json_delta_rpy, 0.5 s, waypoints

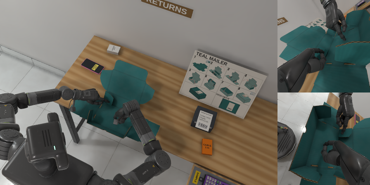R 463 -64 833, -10 -32 -94, 28 90 -34, 0, tips 33 78 95, 28 110 121, 5 40 64, -10 38 59, -22 38 55. L 521 142 813, 22 -29 -93, -57 73 -37, 0, tips 32 -78 95, 29 -111 122, 5 -40 64, -10 -38 59, -22 -38 54. Base. Camera -139 -363 2257, 49 19 -85, 43 -90 5

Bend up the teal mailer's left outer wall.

{"right": {"position": {"x": -0.3, "y": -4.5, "z": -6.9}, "rotation": {"roll": -2.1, "pitch": 0.4, "yaw": -0.4}, "thumb": {"thumb_x": -0.3, "thumb_y": 0.4, "thumb_z": 0.3}, "index": {"index_x": -1.6, "index_y": -3.1, "index_z": 1.1}, "middle": {"middle_x": 0.0, "middle_y": 0.0, "middle_z": -0.1}, "ring": {"ring_x": -0.1, "ring_y": -0.7, "ring_z": -0.2}, "little": {"little_x": 0.1, "little_y": -0.2, "little_z": 0.3}}, "left": {"position": {"x": -31.5, "y": 87.4, "z": 12.9}, "rotation": {"roll": -1.9, "pitch": -1.2, "yaw": -10.6}, "thumb": {"thumb_x": 0.7, "thumb_y": 0.2, "thumb_z": 0.1}, "index": {"index_x": 0.0, "index_y": 1.0, "index_z": -0.8}, "middle": {"middle_x": -0.1, "middle_y": 1.0, "middle_z": 1.5}, "ring": {"ring_x": 0.0, "ring_y": 0.0, "ring_z": -0.1}, "little": {"little_x": 0.2, "little_y": 0.4, "little_z": 0.6}}, "base": {"forward": 0.0, "left": -0.1, "turn_left": 0.0}}
